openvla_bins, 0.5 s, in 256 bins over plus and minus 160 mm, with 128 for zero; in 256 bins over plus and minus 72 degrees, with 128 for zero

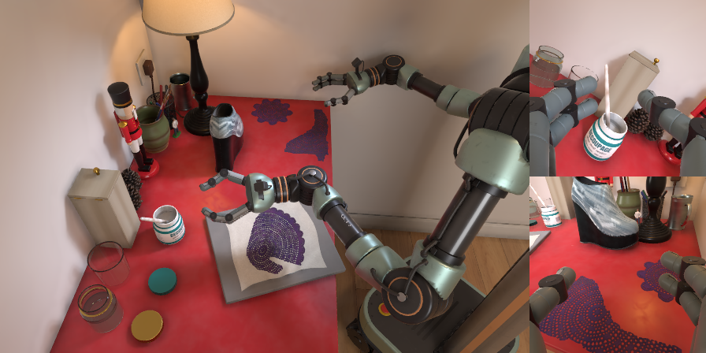R 182 -259 1259, -94 33 -3, -27 -71 65, 80, tips 0 -49 145, 12 48 147, -12 48 147. L -126 50 892, -99 12 -8, -14 -96 25, 38, tips 0 28 145, 12 -27 147, -12 -27 146. Camera 889, 0 -67 -74

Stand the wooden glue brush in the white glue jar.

done
